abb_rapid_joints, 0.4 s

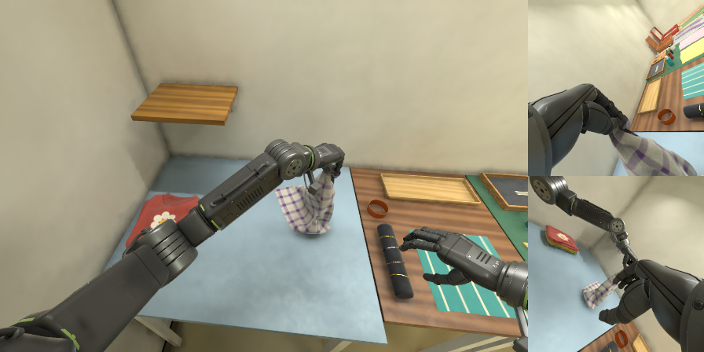R joints 51 109 -83 142 -32 4 104, 340 -263 283, 32 28 -90, 68 60 43, 50, tips 13 8 105, 18 70 106, 3 71 106, -10 71 102, -23 72 91. L joints 48 3 -49 78 43 -43 -5, 590 -146 265, 29 -37 -88, -52 71 -47, 0, tips 11 -36 104, 18 -33 102, 5 -44 107, -8 -36 47, -18 -35 42. Torso joints 834. Base. Camera 120 2 707, 70 7 -71, 9 -100 0
T_ROB_R: MoveAbsJ [51.4,108.8,-82.5,141.6,-32.3,3.7,104.0], vmax, fine, tool0;
T_ROB_R: g_MoveTo 49.8;
T_ROB_R: Set_thumb [12.9,8.2,104.8];
T_ROB_R: Set_index [17.6,70.4,105.7];
T_ROB_R: Set_middle [2.9,70.7,105.6];
T_ROB_R: Set_ring [-10.4,70.8,102.0];
T_ROB_R: Set_little [-22.8,72.5,91.5];
T_ROB_L: MoveAbsJ [48.1,3.4,-49.4,78.3,42.8,-43.1,-4.6], vmax, fine, tool0;
T_ROB_L: g_MoveTo 0.0;
T_ROB_L: Set_thumb [11.2,-36.4,103.5];
T_ROB_L: Set_index [18.1,-33.4,102.1];
T_ROB_L: Set_middle [5.3,-44.4,107.2];
T_ROB_L: Set_ring [-8.0,-35.7,46.9];
T_ROB_L: Set_little [-18.3,-35.2,42.5];
Set_torso [834.5];
Set_base [0.0,0.0,0.0];

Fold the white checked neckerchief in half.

T_ROB_R: MoveAbsJ [52.6,109.4,-83.6,142.0,-32.2,4.0,103.6], vmax, fine, tool0;
T_ROB_R: g_MoveTo 49.9;
T_ROB_R: Set_thumb [12.9,8.0,104.8];
T_ROB_R: Set_index [17.6,70.6,105.7];
T_ROB_R: Set_ring [-10.4,71.0,102.0];
T_ROB_R: Set_little [-22.8,72.7,91.4];
T_ROB_L: MoveAbsJ [48.0,3.4,-49.5,79.0,42.1,-43.5,-4.0], vmax, fine, tool0;
T_ROB_L: Set_thumb [19.1,-72.9,78.2];
T_ROB_L: Set_index [11.9,-20.9,93.9];
T_ROB_L: Set_middle [2.3,-20.5,90.9];
T_ROB_L: Set_ring [-8.1,-35.1,47.5];
T_ROB_L: Set_little [-17.7,-34.4,43.1];
Set_base [2.2,0.4,0.0];
